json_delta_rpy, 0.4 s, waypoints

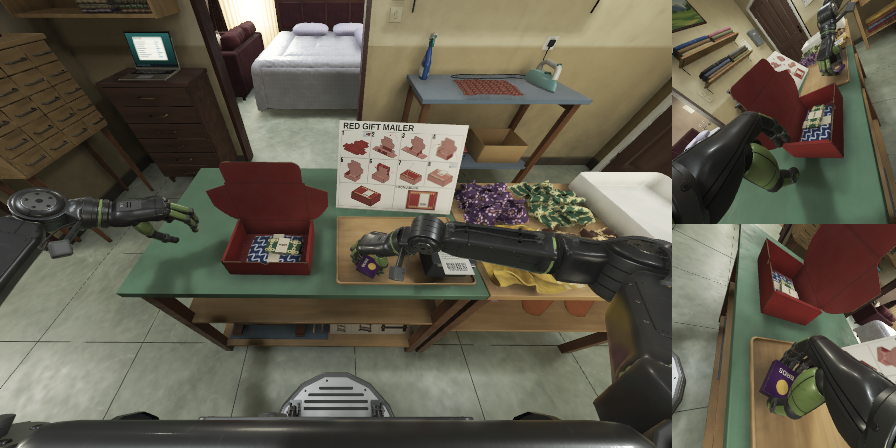R 431 -89 843, 0 0 -100, 53 85 0, 51, tips 15 12 124, 21 77 125, 4 78 125, -13 78 121, -28 90 109. L 457 387 961, 17 -28 -95, -48 81 -33, 40, tips 15 -19 125, 24 -74 125, 6 -74 125, -10 -40 66, -21 -39 60. Base. Head 0 49. Camera 101 2 1402, 66 0 -75, 0 -100 0

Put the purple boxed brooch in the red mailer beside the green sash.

{"right": {"position": {"x": 1.3, "y": 2.9, "z": 62.1}, "rotation": {"roll": -0.1, "pitch": 0.0, "yaw": -1.0}, "grip": 0.38, "thumb": {"thumb_x": 0.1, "thumb_y": 11.7, "thumb_z": -1.6}, "index": {"index_x": 0.0, "index_y": -6.2, "index_z": -0.7}, "middle": {"middle_x": 0.1, "middle_y": -3.1, "middle_z": -0.6}, "ring": {"ring_x": 0.2, "ring_y": -1.4, "ring_z": 0.5}, "little": {"little_x": 0.1, "little_y": 0.1, "little_z": 0.1}}, "left": {"position": {"x": -0.1, "y": 0.2, "z": -0.2}, "thumb": {"thumb_x": 0.1, "thumb_y": 0.3, "thumb_z": 0.0}, "index": {"index_x": 0.0, "index_y": -0.2, "index_z": 0.0}, "middle": {"middle_x": 0.0, "middle_y": 0.3, "middle_z": 0.5}, "ring": {"ring_x": 0.0, "ring_y": 0.0, "ring_z": 0.1}, "little": {"little_x": 0.2, "little_y": -0.8, "little_z": -0.4}}}
